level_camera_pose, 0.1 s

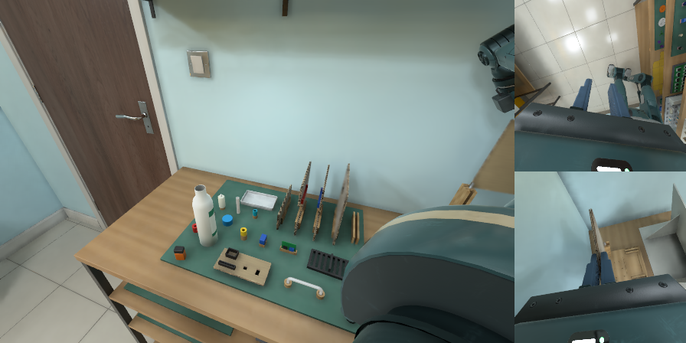R 632 189 468, 63 74 -23, -35 0 -94, 5. L -447 242 -93, 0 100 0, 78 0 63, 31. Base. Head -39 33. Camera 575, 0 54 84, 100 0 0
R658547367563574477465500406005 L388560227500600500578500563031 B500500500 E500500

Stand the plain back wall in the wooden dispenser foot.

R658548367562575477466500406005 L388561227
